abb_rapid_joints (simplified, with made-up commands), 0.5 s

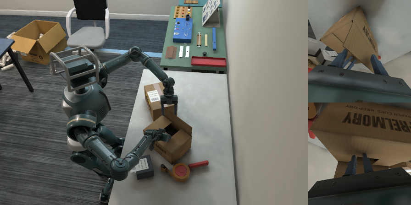R joints 89 51 -106 113 62 -39 12, 512 -121 165, 49 43 -76, -82 52 -23, 19. L joints 109 22 -120 79 -44 53 127, 533 25 224, -1 -47 -88, 100 -1 -1, 70. Torso joints 393. Base. Camera 445 -1048 1496, 0 68 -73, 100 -3 -4
T_ROB_R: MoveAbsJ [89.4,51.2,-105.5,112.6,61.7,-38.8,12.5], v10, fine, tool0;
T_ROB_R: g_MoveTo 19.5;
T_ROB_L: MoveAbsJ [108.6,21.7,-119.9,78.7,-44.3,53.2,127.2], v10, fine, tool0;
T_ROB_L: g_MoveTo 69.9;
Set_torso [392.9];
Set_base [0.0,0.0,0.0];

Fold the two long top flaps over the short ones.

T_ROB_R: MoveAbsJ [89.0,51.0,-105.9,112.2,61.7,-38.9,12.3], v10, fine, tool0;
T_ROB_R: g_MoveTo 20.0;
T_ROB_L: MoveAbsJ [111.0,19.1,-122.4,88.4,-47.3,44.4,136.7], v150, fine, tool0;
Set_base [0.0,-0.1,0.0];
